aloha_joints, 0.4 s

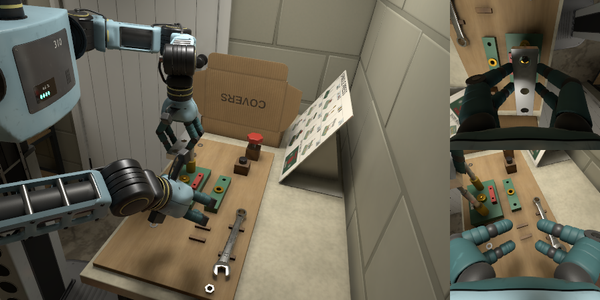R joints 68 74 -83 118 -78 33 -121, 482 -155 992, 37 68 -64, 88 -48 0, 30, tips 19 -23 109, 19 23 109, -19 23 109, -19 -23 109. L joints 85 22 -82 103 -94 97 -110, 413 20 1018, 0 1 -100, -98 18 0, 30, tips 19 23 130, 19 -23 130, -19 -23 131, -19 23 131. Torso joints 738. Base. Camera 563 -669 1443, -4 85 -52, 99 9 7
[1.476, 0.386, -1.432, 1.806, -1.637, 1.696, -1.915, 0.26, 0.019, 0.023, 0.130, 0.019, -0.023, 0.130, -0.019, -0.023, 0.131, -0.019, 0.023, 0.131, 1.189, 1.296, -1.454, 2.060, -1.362, 0.581, -2.119, 0.27, 0.019, -0.023, 0.109, 0.019, 0.023, 0.109, -0.019, 0.023, 0.109, -0.019, -0.023, 0.109, 0.738, 0.000, 0.000, 0.000]

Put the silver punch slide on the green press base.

[1.446, 0.390, -1.462, 1.809, -1.674, 1.663, -1.917, 0.14, 0.019, 0.004, 0.123, 0.019, 0.007, 0.117, -0.019, 0.008, 0.117, -0.019, -0.008, 0.117, 1.189, 1.297, -1.454, 2.060, -1.362, 0.581, -2.120, 0.27, 0.019, -0.023, 0.110, 0.019, 0.024, 0.109, -0.019, 0.023, 0.109, -0.019, -0.023, 0.109, 0.738, 0.000, 0.000, 0.000]
